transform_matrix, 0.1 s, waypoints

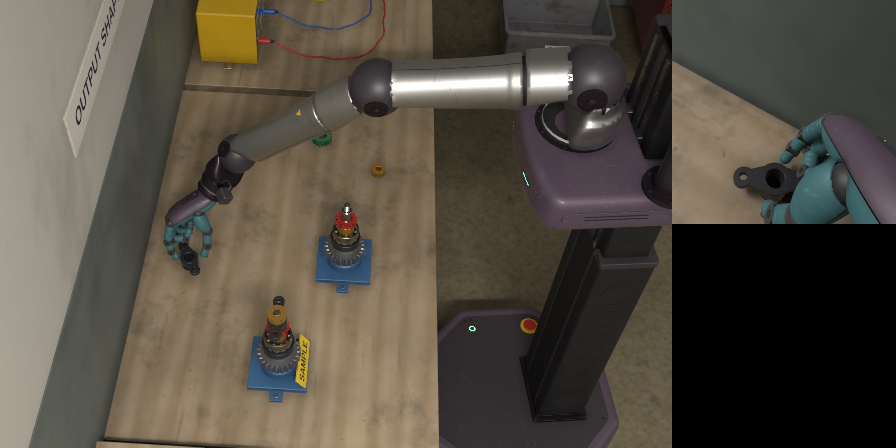R 764 -34 31, -2 37 -93, 100 3 -1, 26, tips 15 18 124, 15 75 126, 6 43 74, -10 40 66, -21 39 59. Base. Camera 576 1091 1536, -6 -62 -78, -100 7 2
matrix: -0.027 0.999 -0.020 0.764 0.927 0.032 0.373 -0.034 0.374 -0.009 -0.928 0.031; gripper: 0.026; thumb: 0.015 0.018 0.124; index: 0.015 0.075 0.126; middle: 0.006 0.043 0.074; ring: -0.010 0.040 0.066; little: -0.021 0.039 0.059
base: 0.000 0.000 0.000

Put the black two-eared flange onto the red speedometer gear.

matrix: -0.034 0.999 -0.007 0.765 0.926 0.034 0.375 -0.030 0.375 0.006 -0.927 0.023; gripper: 0.022; thumb: 0.015 0.021 0.124; index: 0.015 0.071 0.126; little: -0.021 0.040 0.059
base: -0.001 0.000 0.000
